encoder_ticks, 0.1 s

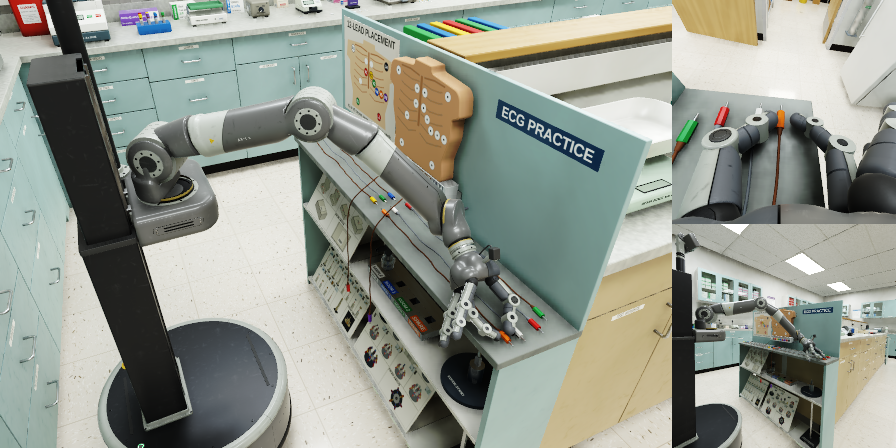R joints 31 69 -4 65 113 -55 43, 624 -613 792, -5 -87 -50, -100 2 7, 15, tips 0 -20 175, 30 125 157, 0 18 178, -30 124 157. Torso joints 681. Base. Camera 4 -1159 1580, 33 76 -56, 91 -42 -2
2398,2829,2006,2784,3337,1418,2537,15,0,-20,175,30,125,157,0,18,178,-30,124,157,681,0,0,2048

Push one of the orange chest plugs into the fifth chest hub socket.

2396,2825,1999,2799,3340,1414,2562,16,0,-21,176,30,124,156,0,19,178,-30,124,157,681,0,0,2048
